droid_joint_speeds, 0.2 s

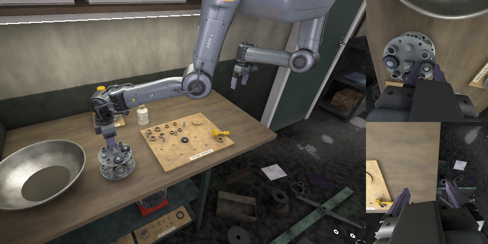R joints -19 -2 -5 108 69 -86 -65, 274 -281 1001, 0 0 -100, 0 -100 0, 94. L joints 3 1 45 75 7 -77 29, 317 520 927, 0 0 -100, 99 -16 0, 36. Torso joints 740. Base. Camera -345 695 1519, 60 -53 -60, -63 -77 4

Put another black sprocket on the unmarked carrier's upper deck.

[0.00, 0.00, 0.00, 0.00, 0.00, 0.00, 0.00, 0.00, 0.02, 0.01, 0.01, -0.07, 0.00, 0.05, 0.00, 0.72, 0.000, 0.000, 0.000, 0.00]
